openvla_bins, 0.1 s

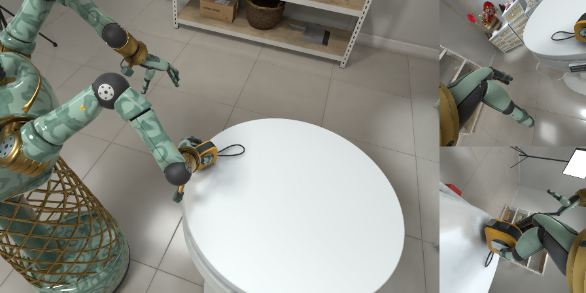R -42 15 882, 61 7 79, -58 -64 51, 30, tips 13 16 105, 18 58 105, 3 59 106. L -172 -172 950, -6 65 75, -90 29 -33, 81, tips 13 10 103, 18 -89 104, 3 -89 105. Camera 847, 6 -66 -75

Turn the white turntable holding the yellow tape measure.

127 129 130 128 128 128 48 128 128 128 128 128 128 128 128 128 128 128 128 128 128 128 255 128 128 128 128 128 128 128 128 128
